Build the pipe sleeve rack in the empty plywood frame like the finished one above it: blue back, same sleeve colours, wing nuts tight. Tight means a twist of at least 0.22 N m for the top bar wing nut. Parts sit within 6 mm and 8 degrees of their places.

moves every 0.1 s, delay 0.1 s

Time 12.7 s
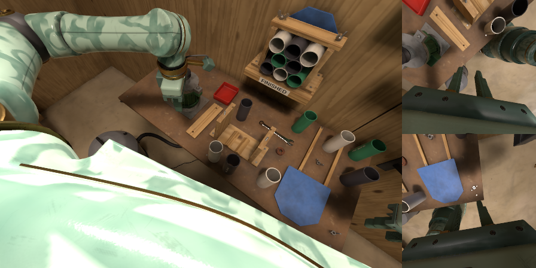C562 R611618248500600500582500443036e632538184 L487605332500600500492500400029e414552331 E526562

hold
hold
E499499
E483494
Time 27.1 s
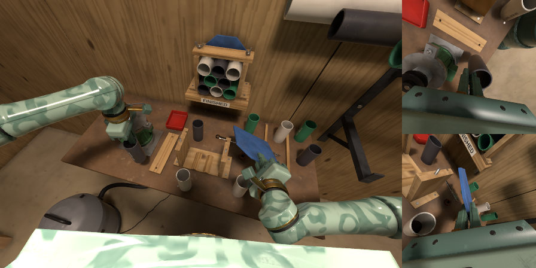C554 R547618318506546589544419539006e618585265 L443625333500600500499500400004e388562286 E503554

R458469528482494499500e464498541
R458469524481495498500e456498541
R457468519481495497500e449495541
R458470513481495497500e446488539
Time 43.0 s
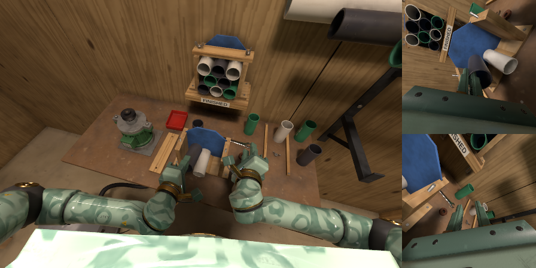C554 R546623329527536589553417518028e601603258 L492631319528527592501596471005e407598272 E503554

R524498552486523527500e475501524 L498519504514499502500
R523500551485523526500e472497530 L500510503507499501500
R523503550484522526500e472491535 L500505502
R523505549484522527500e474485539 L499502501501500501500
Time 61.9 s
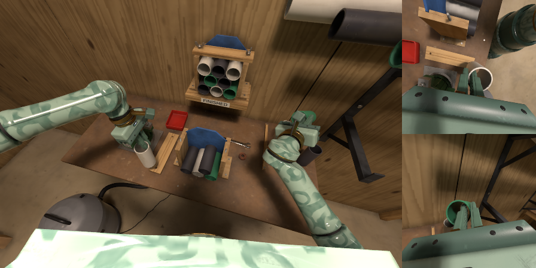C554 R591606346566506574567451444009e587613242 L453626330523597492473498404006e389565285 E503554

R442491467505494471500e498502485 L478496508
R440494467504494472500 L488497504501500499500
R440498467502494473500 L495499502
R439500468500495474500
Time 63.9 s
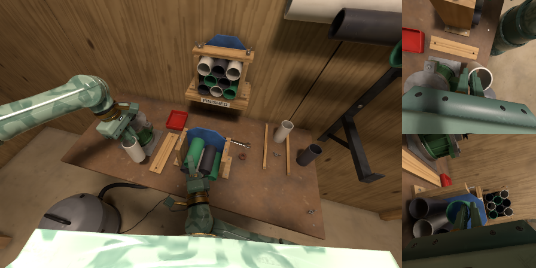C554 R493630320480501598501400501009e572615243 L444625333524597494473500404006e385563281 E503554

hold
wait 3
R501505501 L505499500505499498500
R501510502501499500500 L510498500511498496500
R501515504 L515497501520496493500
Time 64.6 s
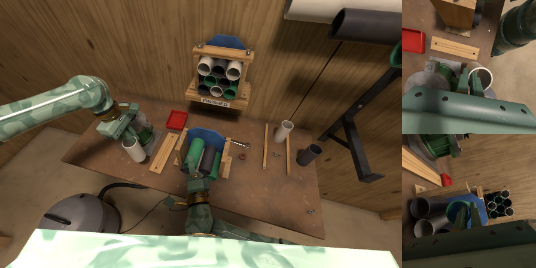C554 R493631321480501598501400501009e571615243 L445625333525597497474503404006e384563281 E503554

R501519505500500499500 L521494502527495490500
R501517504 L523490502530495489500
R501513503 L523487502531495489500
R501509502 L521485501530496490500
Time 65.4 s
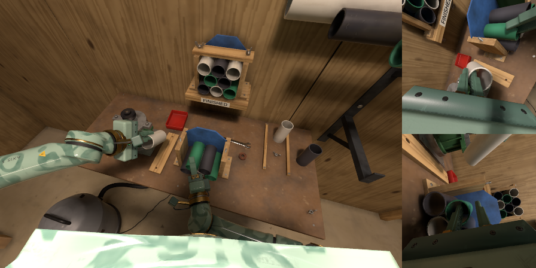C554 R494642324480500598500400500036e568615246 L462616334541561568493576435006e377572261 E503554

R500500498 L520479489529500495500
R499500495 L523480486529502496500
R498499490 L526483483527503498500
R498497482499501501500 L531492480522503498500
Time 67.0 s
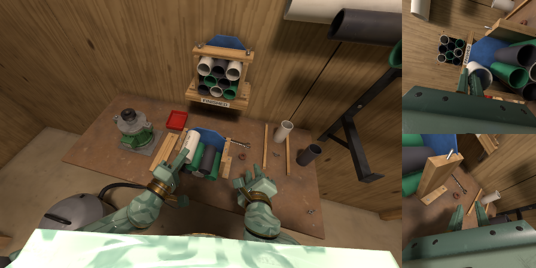C554 R551634313519547586560425528028e595609217 L492620321549501587499600499006e403605238 E503554

R564496521490522519500e502501510
R564495522490522520500e501502517
R563495522491522520500e502502523
R563496521492521520500
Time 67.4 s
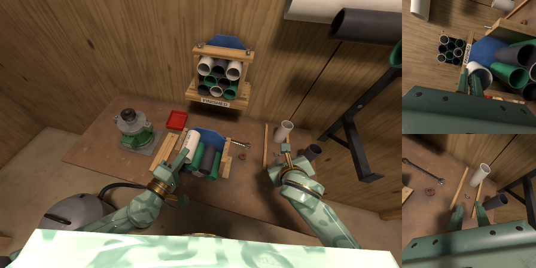C554 R579633322527567569585450515028e598608221 L492620321549501587499600499006e403605238 E503554

R561496519493520520500
R556497517494519520500
R551498515495518519500
R542500512495515517500
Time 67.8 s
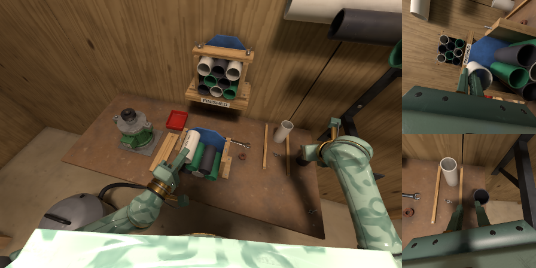C554 R605632331522582553597479492028e600608233 L492620321549501587499600499006e403605238 E503554

R532502509496512514500
R520502506498508509500
R511502503499504504500
R505501501
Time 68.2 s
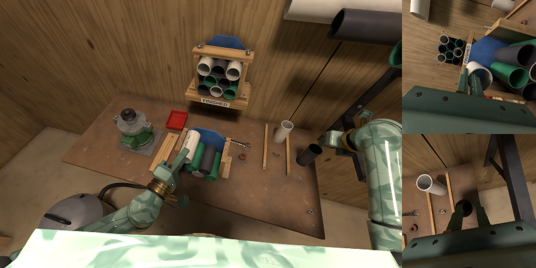C554 R619632335513589545597499475028e602606243 L492620321549501587499600499006e403605238 E503554

R502500500
R500500500500500500500
hold
hold
R500500499
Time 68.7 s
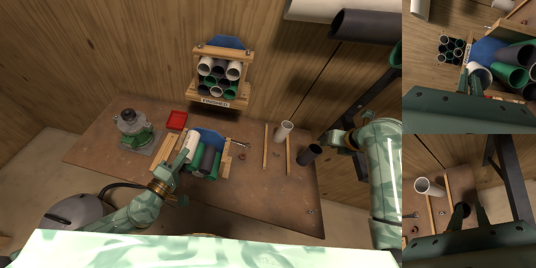C554 R621633336512589544596500473028e603606244 L492620321549501587499600499006e403605238 E503554

hold
hold
R499504501 L499504501
R499509501 L498510503
R498515502 L498516506500501499500
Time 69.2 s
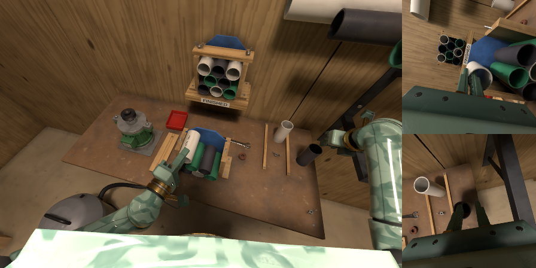C554 R621634336512589544596500473028e603606244 L492620321549501587499600499006e404605238 E503554

R498520502 L498519507
R499521501 L498518506500501500500
R500520500 L498514504
R500515500 L499509503
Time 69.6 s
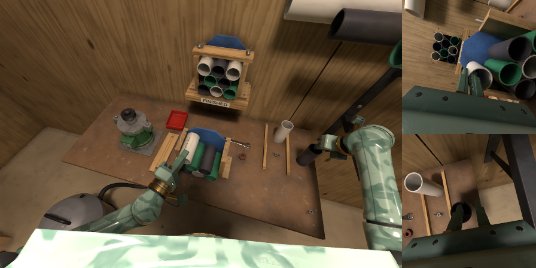C554 R620642337512589544596500473028e601607243 L491628324550501587500600499006e405606240 E503554

R500510499500500500472 L499506502500500500530
R500505499
L500501500
hold
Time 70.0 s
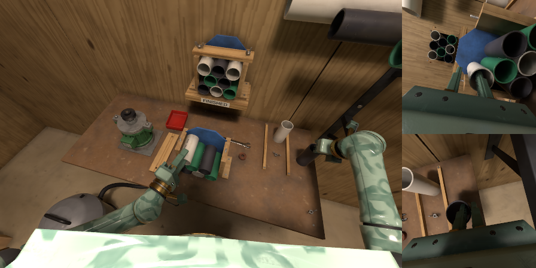C554 R620647337512589544596500473009e601607242 L491631325550501587500600499036e405606241 E503554

hold
hold
R500499500 L500500499
R499496500 L499500495
R496491499 L497500489
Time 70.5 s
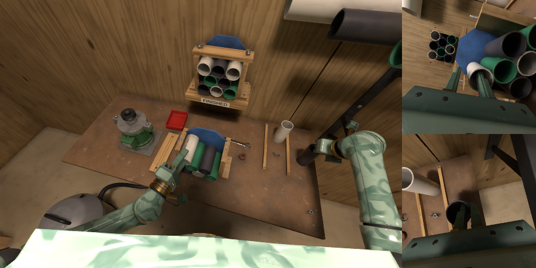C554 R620647337512589544596500473009e601607242 L491631325550501587500600499036e405606241 E503554

R485482497 L493499483497498498500
R472474495 L490498481494495495500
R456471492501500500500 L485499486486490490500e497498477
R445473490502499498500 L480501494479486485500
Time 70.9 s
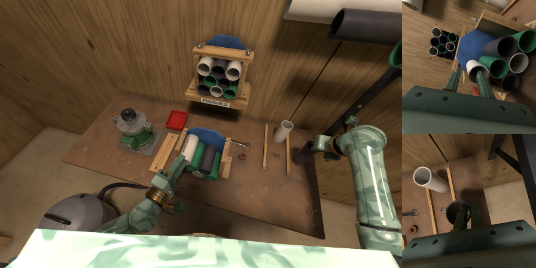C554 R612638335513589544596500473009e599608242 L488631318546504589506600492036e403605236 E503554

R441475488507495494500 L476506502473483483500
R442477487513492489500 L473510506470482482500
R447479487519489484500 L474513507469482483500e501500498
R452480488524486481500 L476514507469482486533e501502508
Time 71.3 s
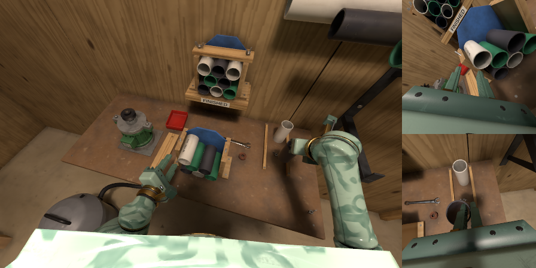C554 R587627330519580557598491480009e589613235 L477634319527532591537584460036e404605227 E503554

R455481488525485479500 L477515507468482488500
R457483488525485479500e513490466 L478515506467482490500
R460484487524487479500e512490474 L479515506466480493500
R460484486524488478500e507493481 L480514507465478495500
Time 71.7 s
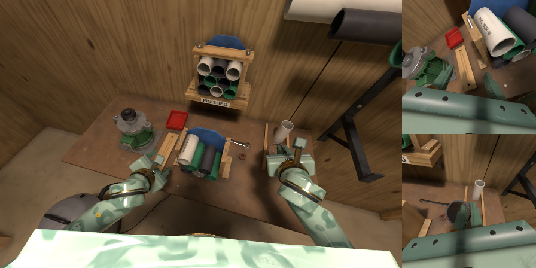C554 R569619324524546585594466492009e592610218 L466640322512568572563551441069e406606231 E503554

R459484485524488476500e503496488 L482513508466476497500
R457485485524489475500e501498496 L484512509467475499500
R452485483524489473500e498502505 L486513509469474501500
R447485482524490470500e496505513 L490514508472475502500
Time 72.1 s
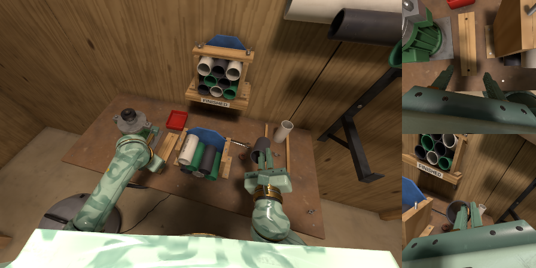C554 R551613317519505598578438488009e593609213 L458646325497595532585519451069e426614243 E503554

R442486483522491468500 L495512504479481502500
R437487487519492466500 L498508502487487502500
R435492494511493466500 L498505500494493502500
R435498502502495468500 L499502500498497501500
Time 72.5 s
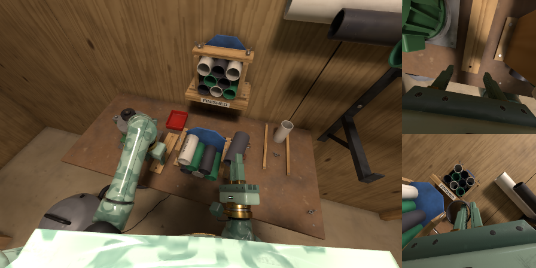C554 R525607310500471596544414474009e588612219 L456650327491599504595510469069e446614256 E503554

R443508511492495471500
R452519516485495476500
R467525517484495482500
R481528515486496488500
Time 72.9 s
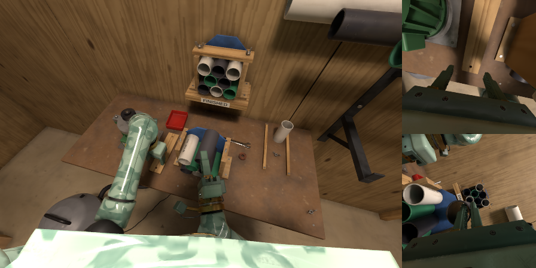C554 R503611315484486598510401487009e576615225 L456651327490599503595510470069e447614257 E503554

R492522511490497493500
R498513506494499497500
R500506503
R500503501
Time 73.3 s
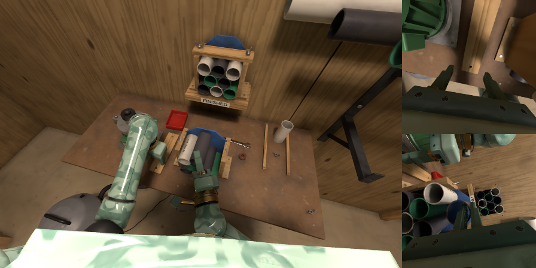C554 R499619319480500598501400500009e572616227 L456651327490599503595510470069e447614257 E503554

hold
hold
hold
R501504501500499499500
R501509502
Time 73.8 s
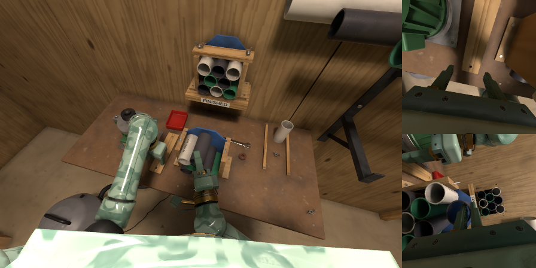C554 R499620319480500598501400500009e572616227 L456651327490599503595510470069e447614257 E503554

R501515504
R501519505500499500500
R501517504
R502513503
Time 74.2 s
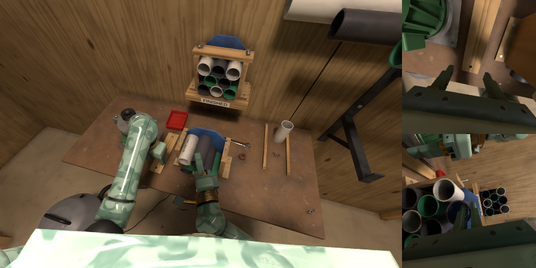C554 R500627321478500598500400500009e573616229 L456651327490599503595510470069e447614257 E503554

R501509502
R500506501500500500527
R500503501
hold
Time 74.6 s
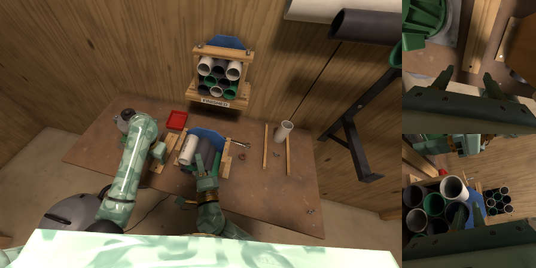C554 R500631322478500598500400500032e573616231 L456651327490599503595510470069e447614257 E503554

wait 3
R500499499
R499499495
R498500490
R498498483
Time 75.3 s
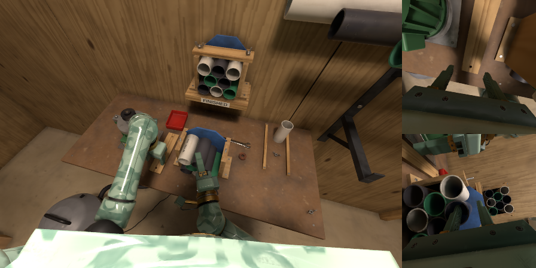C554 R500631321478500598500400500036e573616230 L456651327490599503595510470069e447614257 E503554

R501495478499501501500
R514491479497504504500e511497480
R531490483494507508500
R549492491490511514500
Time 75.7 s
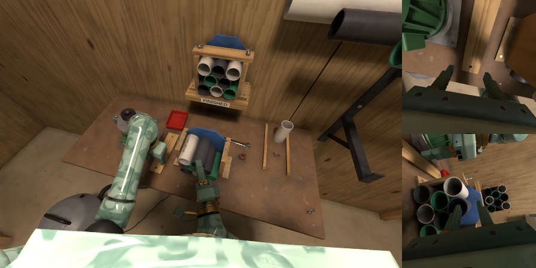C554 R502629313481502598503400503036e575615224 L456651327490599503595510470069e447614257 E503554

R561496498487516519500
R565499507486519521500
R565500514485520521500e506494484
R562501521485520522500e500499496
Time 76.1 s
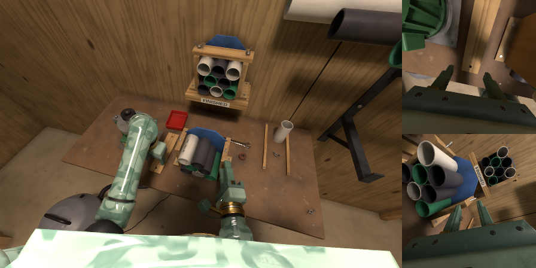C554 R526627312499518598530406518036e582612212 L456651327490599503595510470069e447614257 E503554

R559501527485521522492e491504505
R556500532486522522500e482508517
R552499535486522522500e477511529
R551499538486522522500e473512541
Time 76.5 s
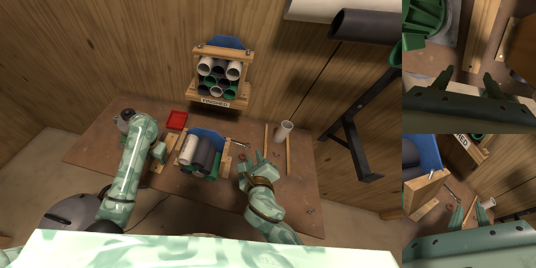C554 R552627323518542589564426523028e580613213 L456651327490599503595510470069e447614257 E503554

R550499539487522522500e471510552
R549499540488522522500e472505560
R547499540489521522500e476498567
R546500540489521522500e483490571
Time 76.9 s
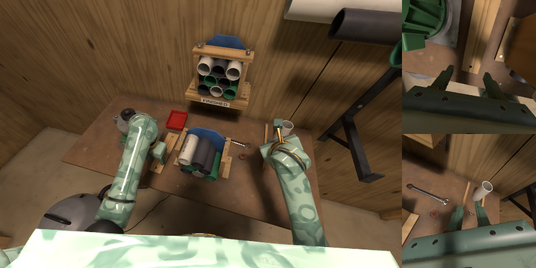C554 R573627340525566571589455510028e569616234 L456651327490599503595510470069e447614257 E503554

R544502537490520521500
R542502535491519520500
R537504531492517518500
R530507525494513514500
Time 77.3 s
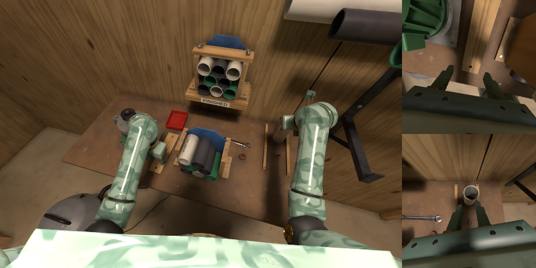C554 R592628357519583552598485487028e565610263 L456651327490599503595510470069e447614257 E503554

R523508519496509510500
R515507511498505505500
R508505505499502502500
R504503502500501500500
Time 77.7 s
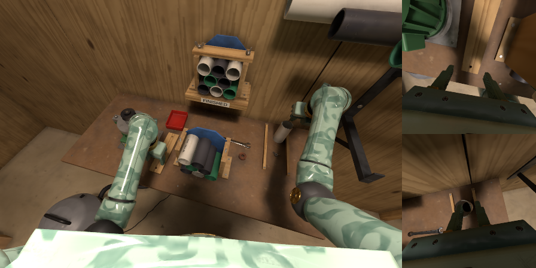C554 R602632366512589544597500474028e570602277 L456651327490599503595510470069e447614256 E503554

R502501501
hold
hold
hold
R499504500
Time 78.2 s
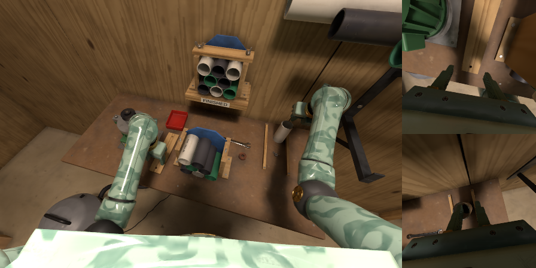C554 R603633367512589544596500473028e571602277 L456651327490599503595510470069e447614257 E503554

R498509501
R497515501
R497520501
R498521501
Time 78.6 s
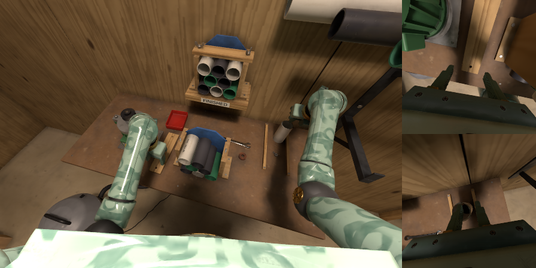C554 R602637367512589544596500473028e571602276 L456651327490599503595510470069e447614257 E503554

R499519501
R500514500
R500510499500500500472
hold
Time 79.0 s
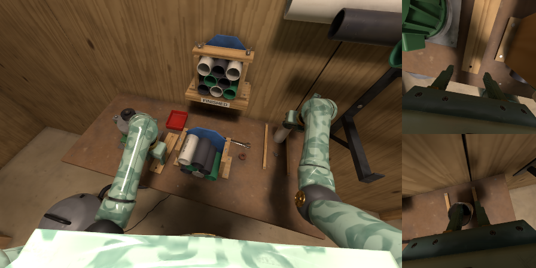C554 R602645368512589544596500473028e573603275 L456651327490599503595510470069e447614257 E503554

hold
R500500500
R500499500
R499495499501499499500
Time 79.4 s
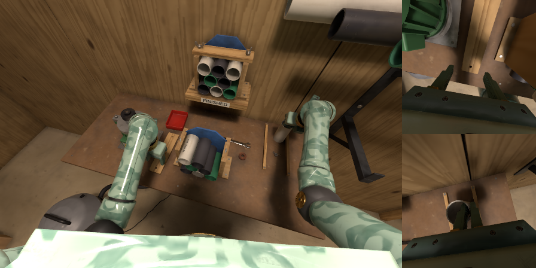C554 R602646367512589544596500473009e573603275 L456651327490599503595510470069e447614257 E503554

R498490498501498497500
R492482493503495490500
R485474486505491482500
R476471475506486474500
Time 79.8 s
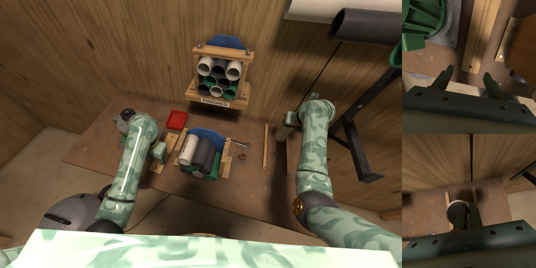C554 R599641365519586548597490478009e571605272 L456651327490599503595510470069e447614256 E503554

R468472466508482470500
R464473460509479469500e508520433
R463473457510476469500
R464473456510474471500
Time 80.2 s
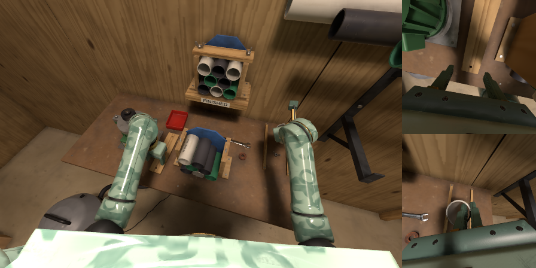C554 R586628350537566565587450500009e569614249 L456651327490599503595510470069e447614257 E503554

R463473455511473472500
R461473457513472473500
R457473459514471473500e552479454
R451475463515470474500
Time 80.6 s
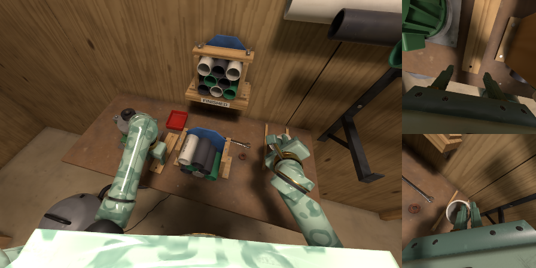C554 R570617331528537589555418517009e585613222 L456651327490599503595510470069e447614257 E503554

R445479467515471476500
R437484472515473478500
R431488478515475480500e509497506
R429495485512480484500e493507515
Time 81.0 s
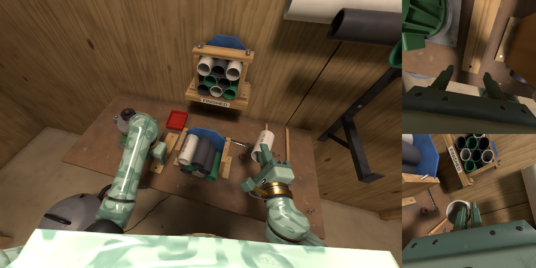C554 R546608317498511599517402511009e600605213 L456651327490599503595510470069e447614257 E503554

R431503491509485488500e478515518
R438511497506491493500e467517516
R447517502503496496500e464515514
R462521505e470511512
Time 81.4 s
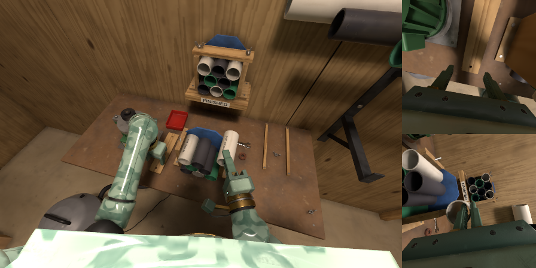C554 R518610314481500598502400501009e591611218 L456651327490599503595510470069e447614257 E503554

R476524506e480507509
R488519505500499500500
R495512503
R498506501
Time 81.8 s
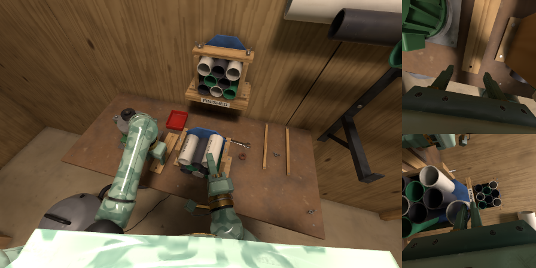C554 R509619316480500598501400500009e581614222 L456651327490599503595510470069e447614257 E503554

hold
R500500500
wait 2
R502504501
R504510502
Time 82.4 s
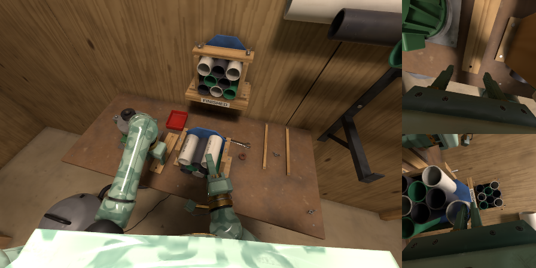C554 R509620316480500598501400500009e581614223 L456651327490599503595510470069e447614257 E503554

R506516503
R506519504
R505517504499499499500
R504513503
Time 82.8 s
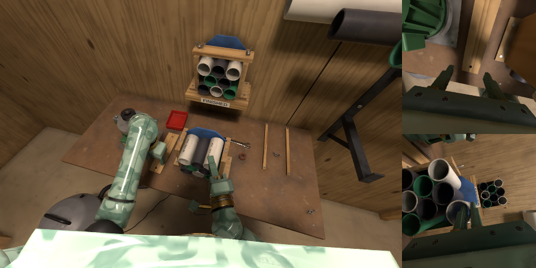C554 R511626318480500598501400500009e582614224 L456651327490599503595510470069e447614257 E503554

R503510501500500500500
R502506501500501500527
R500503500500500500500
R500501500
